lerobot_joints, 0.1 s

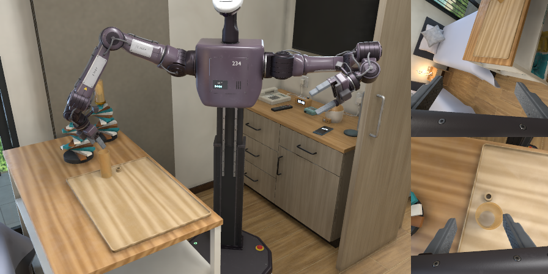R joints -36 124 -35 87 -40 51 127, 197 -587 174, -40 27 -88, 55 83 0, 70. L joints 92 100 -69 107 -77 60 158, 387 333 472, 20 -84 -50, -55 33 -77, 110. Torso joints 866. Base. Camera 1786 101 951, -91 -11 -41, -12 99 0
{"right_j1.pos": -35.9, "right_j2.pos": 124.2, "right_j3.pos": -35.1, "right_j4.pos": 87.1, "right_j5.pos": -40.3, "right_j6.pos": 51.0, "right_j7.pos": 126.8, "right_grip.pos": 64, "left_j1.pos": 91.8, "left_j2.pos": 100.0, "left_j3.pos": -69.0, "left_j4.pos": 107.1, "left_j5.pos": -77.4, "left_j6.pos": 60.1, "left_j7.pos": 158.0, "left_grip.pos": 100, "t1.pos": 865.6, "forward.pos": 0.0, "left.pos": 0.0, "turn_left.pos": 0.0}

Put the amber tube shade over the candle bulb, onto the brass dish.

{"right_j1.pos": -37.7, "right_j2.pos": 124.8, "right_j3.pos": -32.4, "right_j4.pos": 89.9, "right_j5.pos": -40.8, "right_j6.pos": 48.7, "right_j7.pos": 126.7, "right_grip.pos": 64, "left_j1.pos": 91.8, "left_j2.pos": 100.1, "left_j3.pos": -69.0, "left_j4.pos": 107.2, "left_j5.pos": -77.4, "left_j6.pos": 60.2, "left_j7.pos": 158.0, "left_grip.pos": 100, "t1.pos": 865.6, "forward.pos": 0.1, "left.pos": 0.0, "turn_left.pos": 0.0}
